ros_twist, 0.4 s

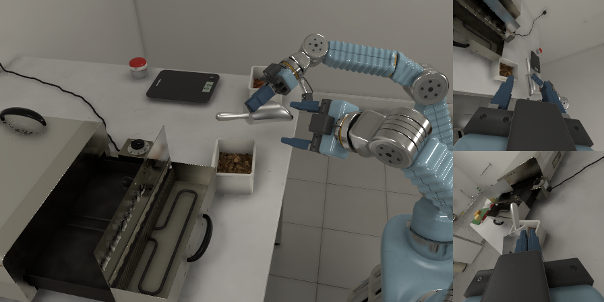R 627 -91 1013, 61 70 -37, 57 -71 -41, 6. L 498 144 1149, 76 -52 -39, -12 -70 70, 60. Camera 450 804 1668, 20 -72 -67, -97 -23 -5

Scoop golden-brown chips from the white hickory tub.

right_twist: {linear: {x: -0.038, y: 0.098, z: 0.039}, angular: {x: 0.35, y: -0.17, z: 0.57}}
right_gripper: {position: 0.000}
left_twist: {linear: {x: 0.000, y: 0.000, z: 0.000}, angular: {x: 0.00, y: 0.00, z: 0.00}}
left_gripper: {position: 0.060}
